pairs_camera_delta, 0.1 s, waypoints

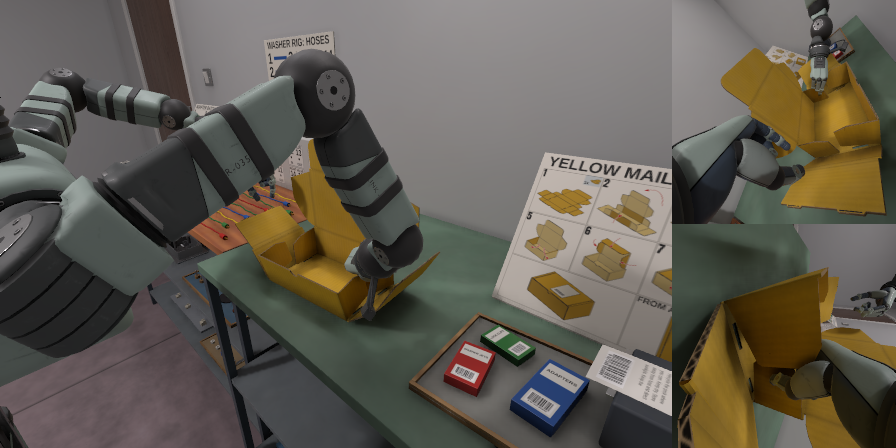R 77 112 770, 48 45 75, -72 -27 63, 0, tips 16 39 103, 14 47 105, 5 39 53, -8 36 47. L -171 -69 894, 26 91 31, -94 18 28, 15, tips 12 -20 104, 13 -59 105, 5 -37 62, -8 -34 56. Base. Camera 1317, -6 -91 -41

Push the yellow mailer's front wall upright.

R: position x=+2 y=+10 z=+4 rotation rx=-0.2 ry=-0.1 rz=+0.2 thumb thumb_x=+4 thumb_y=+36 thumb_z=-28 index index_x=+10 index_y=-39 index_z=-30 middle middle_x=+0 middle_y=-2 middle_z=+0 ring ring_x=+0 ring_y=-1 ring_z=+1 | L: position x=+29 y=+6 z=-8 rotation rx=+12.0 ry=+6.4 rz=+0.7 grip=+1 thumb thumb_x=+0 thumb_y=+0 thumb_z=+0 index index_x=+0 index_y=+0 index_z=+0 middle middle_x=+0 middle_y=-1 middle_z=+0 ring ring_x=+0 ring_y=+0 ring_z=+0 | base forward=+0 left=+0 turn_left=-0.1
